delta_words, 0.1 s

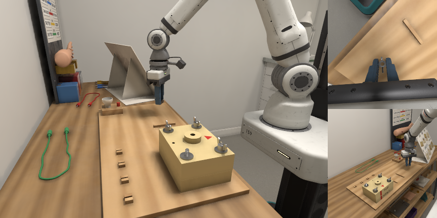R -18 253 768, 0 100 0, -36 0 -93, 16. Camera 328, 0 35 94, 100 0 0

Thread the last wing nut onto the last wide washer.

R right 8 up 14 near 53 tipnear 1 cw 3 close 8
